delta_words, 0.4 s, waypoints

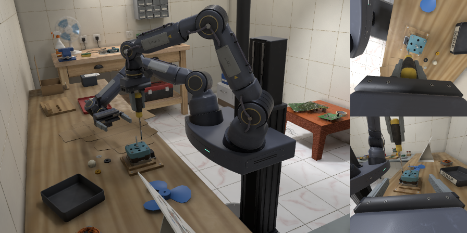R -278 509 1179, 65 7 -76, -76 0 -65, 110. L -167 401 1099, 0 100 0, -78 0 -62, 29. Base. Camera 640, -2 38 92, 100 5 0

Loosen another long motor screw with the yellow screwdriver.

R right 0 L left 1 near 1 cw 54 close 29 B500500500
